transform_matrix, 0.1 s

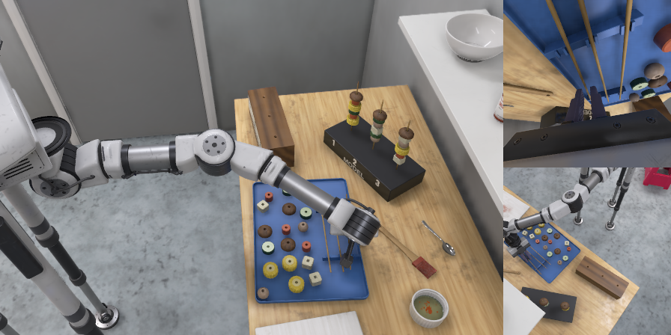R 819 -365 36, 35 46 -82, -79 61 1, 13. Base. Camera 277 -837 1044, 33 58 -74, 84 -54 -5
matrix: -0.504 -0.789 0.352 0.819 -0.641 0.615 0.459 -0.365 -0.579 0.006 -0.816 0.036; gripper: 0.013
base: 0.000 0.000 0.000

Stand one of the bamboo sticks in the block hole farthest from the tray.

matrix: -0.503 -0.788 0.354 0.819 -0.642 0.616 0.457 -0.365 -0.578 0.003 -0.816 0.025
